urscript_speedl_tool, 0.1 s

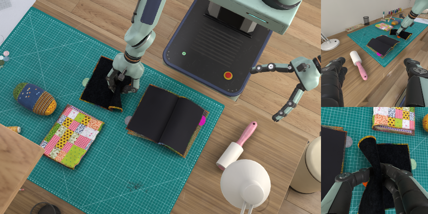R -102 1347 534, -28 91 -30, -88 -11 47, 0, tips 0 -10 174, 15 9 176, -15 9 177. L 406 1182 460, -77 56 -30, -36 0 93, 152, tips 0 92 176, 15 -90 178, -15 -90 178. Camera 1377, 4 95 32, 100 -4 0

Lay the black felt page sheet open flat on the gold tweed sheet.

speedl(in_tool([0.005, -0.002, -0.009, 0.00, 0.00, 0.00]), a=5) # right
rq_move(255) # right
set_thumb([0.000, 0.010, 0.002]) # right
set_index([0.000, 0.000, 0.000]) # right
set_middle([0.000, 0.000, 0.000]) # right
speedl(in_tool([0.000, 0.000, 0.000, 0.00, 0.00, 0.00]), a=5) # left
rq_move(0) # left
set_thumb([0.000, 0.000, 0.000]) # left
set_index([0.000, 0.000, 0.000]) # left
set_middle([0.000, 0.000, 0.000]) # left
